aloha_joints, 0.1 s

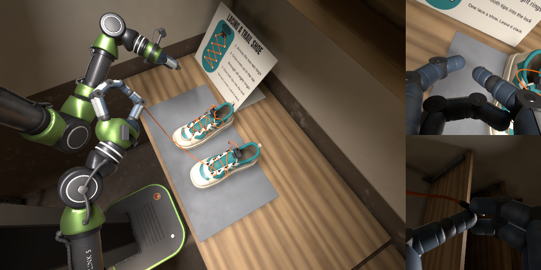R joints -70 -15 129 -55 -45 6, 324 202 465, 43 81 40, -78 10 62, 0, tips 0 -6 128, 12 5 131, -12 3 129. L joints 41 1 111 63 -96 71, 518 398 241, 62 -2 -78, 26 -94 23, 0, tips 0 8 145, 12 -17 147, -12 22 98. Torso joints 743. Base. Camera 361 -136 800, 19 37 -91, 89 -45 0
[0.723, 0.009, 1.936, 1.107, -1.669, 1.242, 0.00, 0.000, 0.008, 0.145, 0.012, -0.017, 0.147, -0.012, 0.022, 0.098, -1.214, -0.267, 2.260, -0.957, -0.792, 0.099, 0.00, 0.000, -0.006, 0.128, 0.012, 0.005, 0.131, -0.012, 0.003, 0.129, 0.743, 0.000, 0.000, 0.000]

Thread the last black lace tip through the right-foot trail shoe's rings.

[0.723, 0.010, 1.935, 1.106, -1.668, 1.242, 0.00, 0.000, 0.007, 0.145, 0.012, -0.018, 0.147, -0.012, 0.021, 0.098, -1.200, -0.353, 2.397, -1.031, -0.775, 0.148, 0.00, 0.000, -0.002, 0.126, 0.012, 0.000, 0.128, -0.012, 0.000, 0.127, 0.743, 0.000, 0.000, 0.000]
